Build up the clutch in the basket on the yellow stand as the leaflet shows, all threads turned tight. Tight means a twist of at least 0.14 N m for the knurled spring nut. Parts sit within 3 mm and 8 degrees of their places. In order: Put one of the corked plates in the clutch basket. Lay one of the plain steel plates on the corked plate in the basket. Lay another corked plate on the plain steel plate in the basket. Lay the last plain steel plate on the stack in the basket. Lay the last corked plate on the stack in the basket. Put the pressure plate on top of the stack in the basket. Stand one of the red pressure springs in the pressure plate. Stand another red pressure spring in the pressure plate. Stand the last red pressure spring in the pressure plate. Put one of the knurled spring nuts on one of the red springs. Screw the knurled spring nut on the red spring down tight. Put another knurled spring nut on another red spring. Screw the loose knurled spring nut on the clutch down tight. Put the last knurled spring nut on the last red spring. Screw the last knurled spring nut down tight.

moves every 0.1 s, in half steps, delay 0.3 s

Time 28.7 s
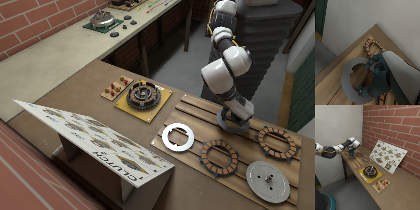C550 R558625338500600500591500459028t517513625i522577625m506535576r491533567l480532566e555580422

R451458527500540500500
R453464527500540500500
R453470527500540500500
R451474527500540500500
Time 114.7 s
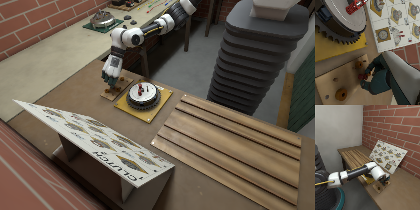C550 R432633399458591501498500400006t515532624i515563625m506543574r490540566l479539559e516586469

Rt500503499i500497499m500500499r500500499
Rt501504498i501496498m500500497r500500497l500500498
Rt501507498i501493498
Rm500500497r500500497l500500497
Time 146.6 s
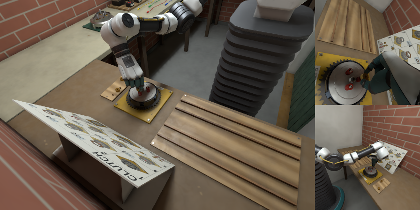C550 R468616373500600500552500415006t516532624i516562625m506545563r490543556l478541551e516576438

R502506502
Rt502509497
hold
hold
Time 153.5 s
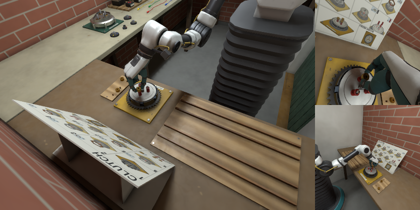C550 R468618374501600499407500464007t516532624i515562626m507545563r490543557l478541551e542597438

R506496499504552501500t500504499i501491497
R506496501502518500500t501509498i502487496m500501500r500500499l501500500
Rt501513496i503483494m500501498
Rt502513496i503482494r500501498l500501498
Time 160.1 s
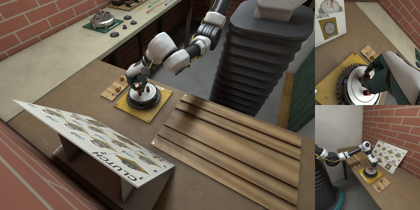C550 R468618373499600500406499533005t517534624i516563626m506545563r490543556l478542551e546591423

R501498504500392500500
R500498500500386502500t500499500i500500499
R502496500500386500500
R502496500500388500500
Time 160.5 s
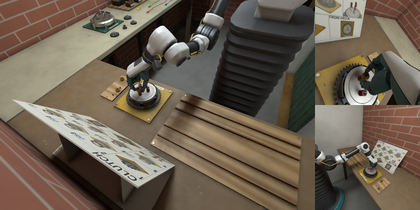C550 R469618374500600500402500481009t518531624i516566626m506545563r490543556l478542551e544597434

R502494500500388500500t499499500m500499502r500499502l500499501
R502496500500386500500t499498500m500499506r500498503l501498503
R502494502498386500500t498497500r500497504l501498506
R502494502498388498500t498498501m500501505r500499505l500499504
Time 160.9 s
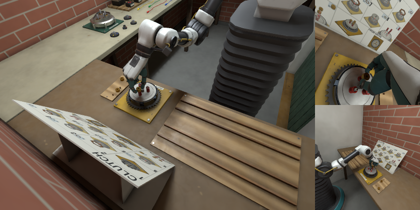C550 R468618374500600501443501418010t517531624i516566625m506544563r490543557l478542551e533595449

R502494502498390498500m500501504
R502492500498394498500i499500500r500500504l500500502
R502494500498406500500m500500502r500500502
R502494500498420500500m500500502r500500502
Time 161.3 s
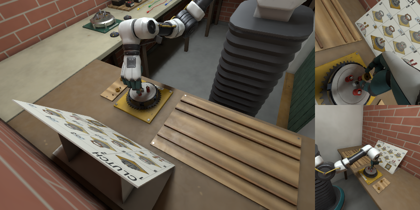C550 R468618374500600501515501401012t515528624i516566625m506544570r490541562l478540556e521585448

R502496502500430500500t500499500r500500502l501500502
R504492501500450500500m500500502
R506494501500474500500
R505496503l500499501
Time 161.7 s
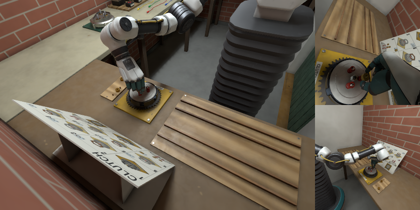C550 R468618374500600500567500426013t515528625i515566625m507544573r490541565l478540558e516571433

hold
hold
Rt500506500i500496501
hold
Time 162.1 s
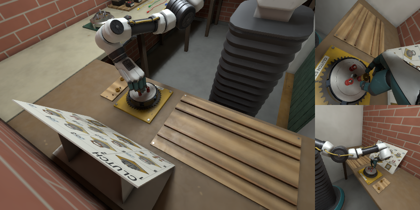C550 R468618374500600500575500434013t515527625i515566625m507544574r490541566l479539560e515567429

Ri501495500
Rt500504498i500496498l500500499
R504496501500504500500t500503499i500498499
R504496501500528500500i500498500
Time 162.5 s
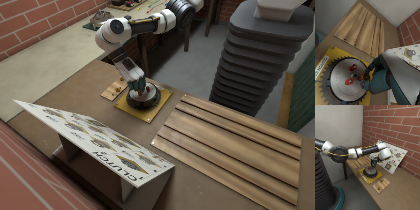C550 R468618374500600500575500434008t515530625i515563626m507544574r490541566l478539560e515567429

R504496501500552502500t501507499i501495499
R507496503500566500500t501515496i502487496m500499497r500500497l501501498
R504496501498578500500t503520493i503482493m500500497
R504496501498592500500t503516495i502486495m500500497r500500497l501501497
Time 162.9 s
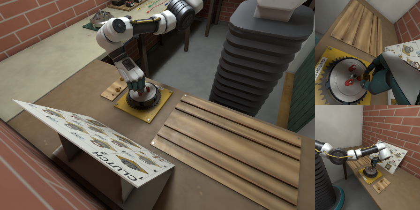C550 R468618374500600501562501422007t514531625i515562626m507544574r490541566l478539559e516573435

R504496499500604500500t504512496i502489496m500500497r500500497
R506496499500610500500t503511497i502489497m500500497r500500497l500500498
R506496499498610500500i502489497m500500497r500500497l500500498
R504496499498612500500t504512497i502488496m500500497r500500497l500500498
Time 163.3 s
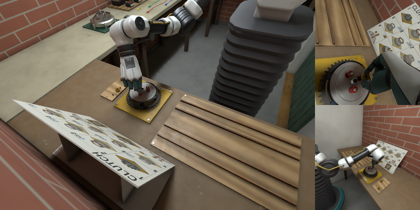C550 R468618374500600501507501400005t514532624i515562625m507544571r490541562l479540556e522586450

R504496499500612500500t504511497i501489496m500500497l500501498
R504496499502612500500t504509498i501490497m500500497r500501497l500501498
R504496499502612502500m500500497l500501498
R504496499502610502500m500500497l500501498
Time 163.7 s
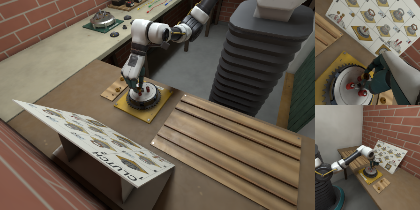C550 R468618374500600499436500423006t514533624i516562625m507544567r490541559l479540553e534596449

R504496499502610500500m500501498r499501499
R504496499502610500500t503508498
R504494499502582502500t502507498i501491497r499501499
R504494499502540502500r500501499
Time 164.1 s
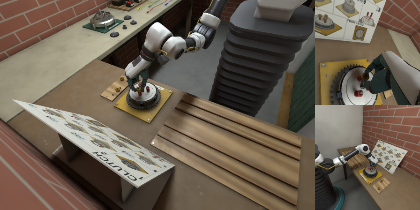C550 R468618374500600499401500488006t515533624i515563626m507544563r490542557l478542551e545596433

Rt502506498i501492498
Rt502508498i502490497
Rt502511497i502487496
R504494499502504500500t501507498i501491498
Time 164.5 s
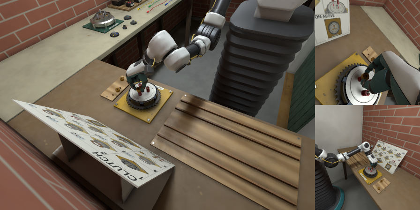C550 R468618374499600499403500525006t515532624i515562625m507545563r490543556l478542551e546592425

R504496499500516500500t500501500i500498500
R504496499500520500500t500498500i500502500
R504496499500502500500t500496500i500504500
R504496499502472500500
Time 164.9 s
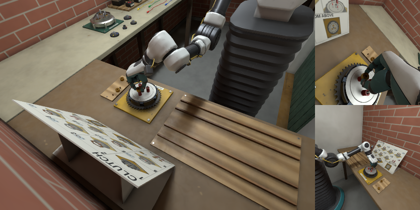C550 R468618374500600500404500528007t515532624i515563626m507545563r490543556l478542551e546591424

R502498502500434500500
R503498504500404500500t500498500i500500499m500499503r500499502l500499501
R503496504500392500500m500499507r500497503l501497503
R502494502500388500500m500498507r500498506l501498505
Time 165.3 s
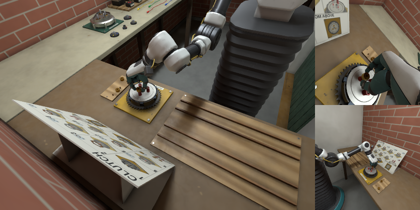C550 R469618373500600500401500513012t515529624i515567626m507545563r490543556l478542551e546593427

R502496500500388500500m500498504r500500504
R504496499500388500500m499499503r500500503l500500502
R504496499498388498500m499501503r500500502l500500502
R504496499498388498500m499501504r500500502
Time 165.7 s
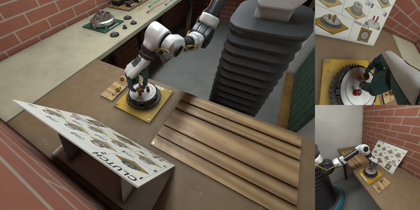C550 R468618374500600501419501442012t515528624i515567625m507543570r490540561l479539555e539597443

R502494500498390498500m500500502r500500502
R502494500500388498500m500501502r500500502l500500502
R500494500500390498500m500501501r500500502
R502496500498398498500r500500502
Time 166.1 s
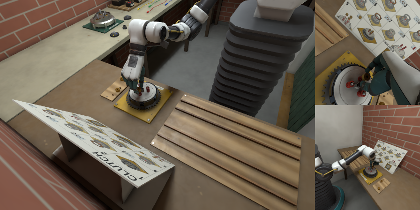C550 R469618374500600501481501402012t515528624i515567625m506543573r490541563l478539557e526590451

R502496500498412500500l501500501
R504494501500424500500
R502494502500432500500
R504494501500452500500
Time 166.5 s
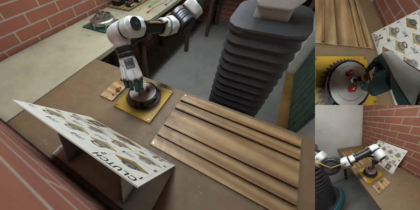C550 R468618374500600500549500413013t515528624i515567625m506544574r490540566l478539559e517578440

R506494501500476500500
R505496503
hold
hold
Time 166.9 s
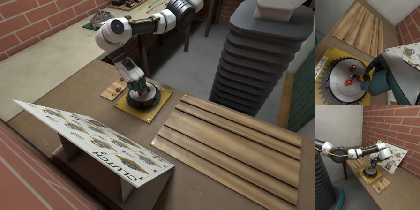C550 R468618374500600500575500434013t515527624i515567625m506544574r490540566l479539559e515567429

Rt500505500i500497500
hold
Rt500505500
Rt500499500i500497501
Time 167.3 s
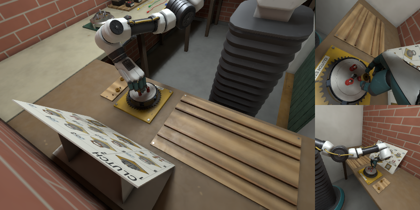C550 R468618374500600500575500434012t515528624i515567625m506544574r490540566l479539559e515566428

Ri500497501
Rt500503499i499500500
Rt501512497i501493497m500500499r500500499l500500499
Rt501519495i502487495m500500497r500500497l500500497
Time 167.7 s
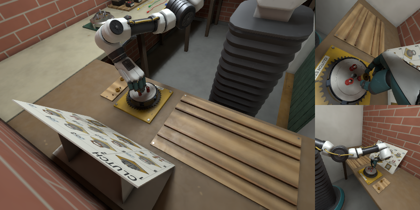C550 R468618374500600500575500434010t515529625i515563626m506544574r490540566l479539559e515566428

R504496501500508500500t502521493i503485494
R504496501500530502500t502524491i503481492m500500497r500500497
R506496501500552502500t502525491i503480492m500500497r500500497l501501498
R506494501498564500500t501516495i502488496m500500497l501501498
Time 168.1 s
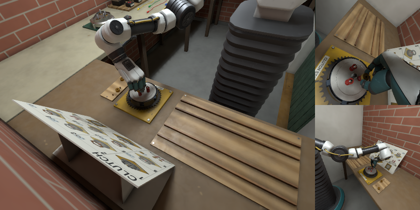C550 R468618374500600500574500433006t515532624i516561625m506544572r490540564l479539557e515567429

R504496499498576500500t503513496i502491497m500500497r500500497l501501498
R504496499500592500500t505511497i501494498m500500497r500500497l500500498
R506496499500604500500m500500497l500500498
R506496499498608500500t505513496i501490497m500500497r500501497l500500498
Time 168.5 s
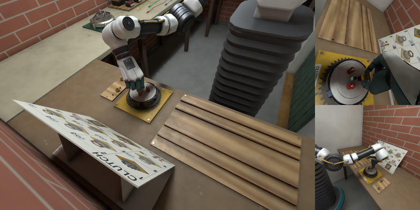C550 R468618374500600500540501409006t513532624i516561624m506544569r490540561l479540555e518580443

R506496499498610500500t505516495i502487496m500500497l500501498
R504496499500610500500t505519493i502484494m500500497
R504496499500612500500t506522492i503481492m500501498r499501499l500501499
R504496499500612502500t506524491i503478491
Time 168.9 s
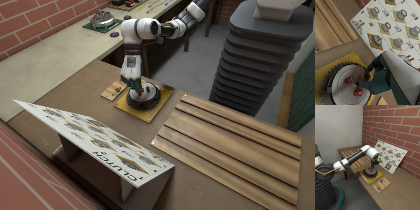C550 R468618374500600500469500405006t513533624i516562625m506544565r490541557l479540552e528592452

R504494499502612502500i504478491r499501499
R504494499502612500500r500501499
R504494499502614500500i504479492
R504496499502610502500t506522491
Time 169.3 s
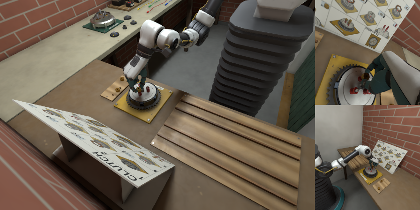C550 R468618374500600499412500452005t514534624i515562624m506545563r490542556l478541551e541598441

R504494499502580502500t506522492i503480493
R504494499502542502500
Rt506520493i502481493
Rt506518493i503482493
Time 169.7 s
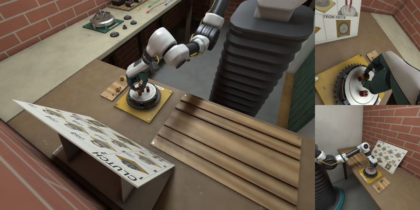C550 R468618374500600499402500520005t514534624i516563625m506545563r490543556l478541551e546593426

Rt504510497i501490497l500501500
R504494499502504498500t502505499i501495499
R504496499502516498500t500501500i500499500l500499500
R502496500500520500500t499499500i500501500l500499500
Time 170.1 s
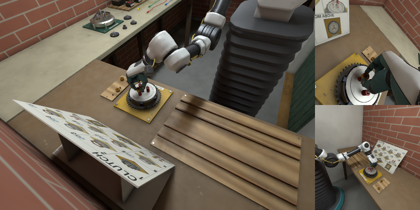C550 R468618374499600500403499525005t516534624i515563625m506545563r490543556l478542551e546592425

R504496501500502500500t499497500i500503500
R504496501500472500500
R502498502500432500500
R501498504500404500500
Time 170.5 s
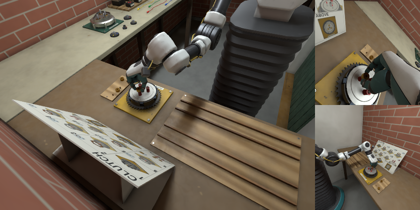C550 R468618374500600500405500532009t515532624i515566625m506545563r490543556l478541551e545591423

R503496504500390500500t500498500i500499500m500500501r500499501l501500501
R502494502500388500500t500498500m500499505r500499504l501499504
R504496499498388500500t500498500m500500506r500499503l501499503
R502496498498388500500m500499507r500499506l501499505
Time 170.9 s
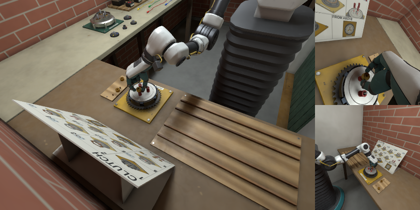C550 R468618374500600501403501477011t515530624i515567625m506545563r490542556l478541551e544597435

R504496499498388498500t500499500m500501504l500500503
R504496499500388498500m500500502r500500504l500500503
R502496502500390498500m500500502r500500502
R502494500498390498500m500500502r500500502l500500502
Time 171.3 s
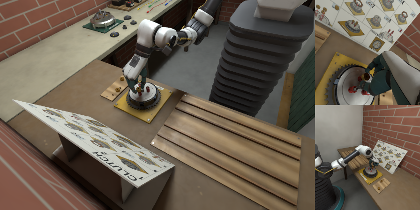C550 R468618374500600501447501415012t515528624i515567625m506544570r490541562l479540556e532595449

R502494500498392498500r500500502
R502494500498396498500m500500502
R502496500500412500500r500499501l501499501
R502494500500424500500
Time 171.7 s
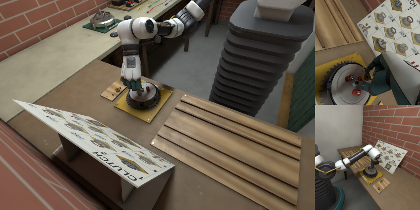C550 R468618374500600501519501402013t515528624i515566625m507544572r490541565l478540558e520584447

R502496502500434500500
R504494501498452500500
R507494503500478500500
hold
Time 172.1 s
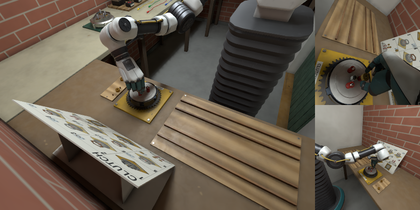C550 R468618374500600500568500427013t515528624i515566625m507544574r490540566l479539559e515570432

hold
hold
Rt500505500i500495500
hold
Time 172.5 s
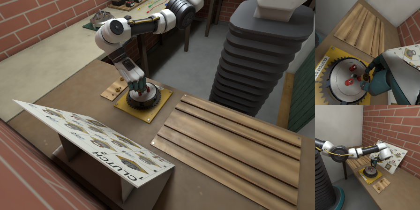C550 R468618374501600500575500434013t515527624i515566625m507544574r490540566l479539559e515567429

Rt500502500i500495500
Rt501505498i501496498
Rt501514495i502488495m500499497r500500497l500500498
Rt502522492i503482492m500500497
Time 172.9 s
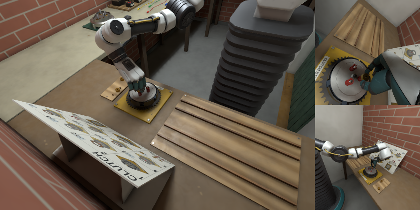C550 R468618374500600500575500434009t515529625i515562626m507544574r490540566l479539559e515566428

R504496499500506500500t503526490i504478490m500500497r500500497l501500497
R504496499500528502500t505534485i506471485m500500497r500500497
R504496501500552502500i505470485m500500497r500500497l501501497
R507494503498564500500t505534484m500500497r500500497
R504494501498578500500m500500497r500500497l500500498
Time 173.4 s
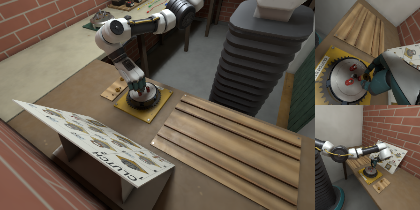C550 R468618374501600501573500431006t515531624i518560624m507544571r490540563l479539557e515569431

R504496501500592500500t505531487i505473487m500500497r500501497l500500498
R506496499500604500500t505527489i504475489m500500497l500500498
R506496499500608500500t505525490i504478490m500500497l500501498
R506496499500612500500t504522492i503480492m500501498r499501499
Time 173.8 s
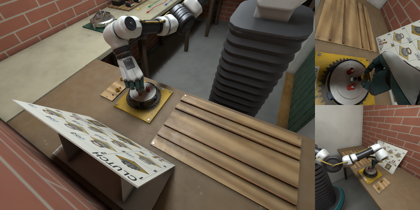C550 R468618374500600501533501406005t514532623i516560624m507544567r490540559l479540554e520583446

R504496499500612502500t505520493i503481493m500501498l500501499
R504496499500614502500t504519493i503482493r500501499l500501499
R504496499500612502500t504518494r500501499
R504496499502612502500t504519494
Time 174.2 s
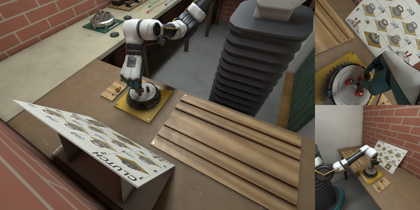C550 R468618374501600500461501408006t514532623i515561625m507545563r490541557l479541552e531594450

R504496499502614500500t505520493i504479492r500501499
R504496501502614500500
R504496501502612502500
R504494499504580501500t503519493
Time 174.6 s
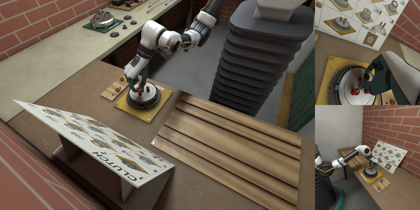C550 R468618374501600500408500460006t515533624i515562625m507545562r490542556l478541551e543597437

R506494497504540501500
R504494499502512500500
hold
hold
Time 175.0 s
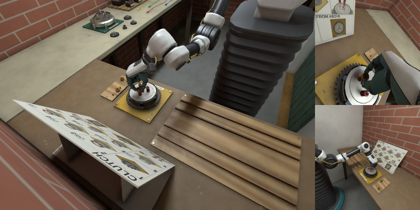C550 R468618374500600500403500523006t515533624i517562625m507545562r490542556l478541551e546592425

R504496499502512500500t503513496i501486495
R506496499502522500500t500503499i500497499
R506496499500508500500t500498500i500501500
R504496499500478500500t500497500i501502500
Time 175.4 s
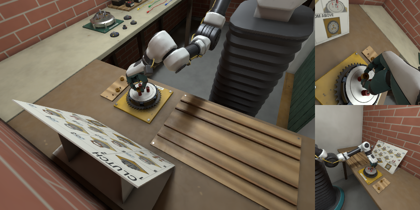C550 R468618374500600500403500526006t515533623i517562625m507545562r490542556l478541551e546592424

R502496502500440498500
R502498502502408498500
R502498502500392500500
R502496502500388500500
